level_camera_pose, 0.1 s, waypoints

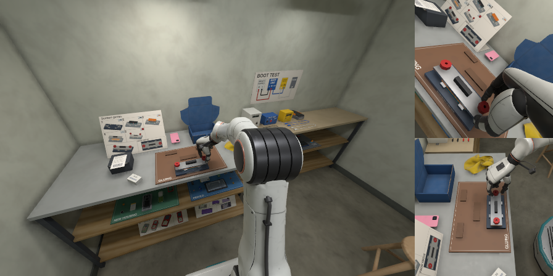R -22 600 672, 0 100 0, -57 0 82, 21, tips 22 37 177, 22 98 179, 9 60 102, -14 57 93, -31 56 82. Camera 677, 0 55 83, 100 0 0
R494650418500600500443500582021t500500500i500500500m500500500r500500500l500500500

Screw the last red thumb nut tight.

R497650419501600500443500582020t501500500i500498500m500501501l501500502
